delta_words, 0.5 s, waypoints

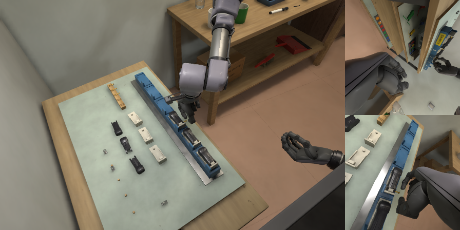R 28 638 477, 19 91 -36, -27 40 88, 10, tips 15 29 109, 22 64 110, 5 44 74, -11 40 65, -27 38 59. L 371 666 412, -60 -40 69, 51 -86 -6, 10, tips 15 -34 124, 22 -59 125, 5 -59 125, -12 -60 122, -31 -61 110. Base. Camera 707, -4 78 62, 100 5 0

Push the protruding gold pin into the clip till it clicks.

R right 16 up 6 near 14 tipaway 5 ccw 2 tipright 9 open 8t500495500i501505500m500500500r500500500l500500499 L near 1 tipaway 0 close 1t500500500i500500499m500501499r500499500l500499500 B500500500
